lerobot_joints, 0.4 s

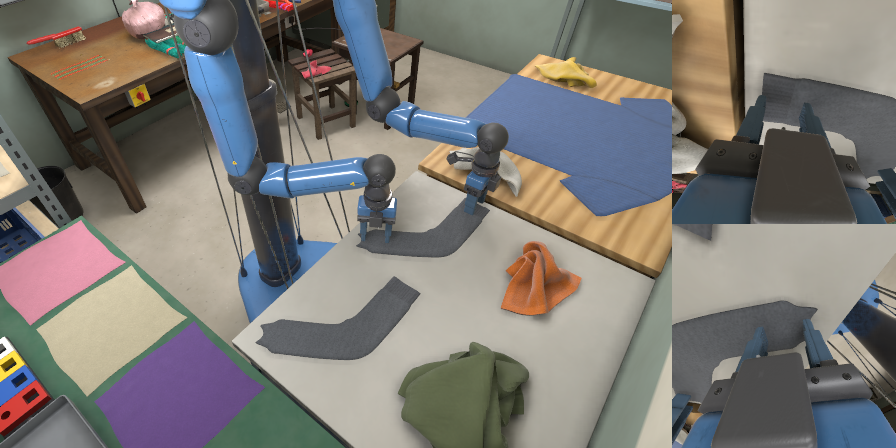R joints -31 -4 107 0 -103 91, 362 -46 181, 0 0 -100, -87 -50 0, 52. L joints 0 14 86 0 -99 -2, 521 219 181, 0 0 -100, -4 -100 0, 50. Torso joints 720. Base. Camera 780 -716 1047, -44 53 -72, 79 61 -3
{"right_j1.pos": -30.9, "right_j2.pos": -4.0, "right_j3.pos": 106.9, "right_j4.pos": 0.0, "right_j5.pos": -103.1, "right_j6.pos": 91.1, "right_grip.pos": 56, "left_j1.pos": 0.4, "left_j2.pos": 13.6, "left_j3.pos": 85.8, "left_j4.pos": 0.0, "left_j5.pos": -99.2, "left_j6.pos": -2.4, "left_grip.pos": 53, "t1.pos": 720.4, "forward.pos": 0.0, "left.pos": 0.0, "turn_left.pos": 0.0}

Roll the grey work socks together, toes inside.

{"right_j1.pos": -30.9, "right_j2.pos": -3.7, "right_j3.pos": 105.7, "right_j4.pos": 0.0, "right_j5.pos": -102.0, "right_j6.pos": 91.0, "right_grip.pos": 53, "left_j1.pos": 0.3, "left_j2.pos": 13.5, "left_j3.pos": 84.8, "left_j4.pos": 0.1, "left_j5.pos": -98.2, "left_j6.pos": -2.3, "left_grip.pos": 49, "t1.pos": 720.5, "forward.pos": 0.0, "left.pos": 0.0, "turn_left.pos": 0.0}
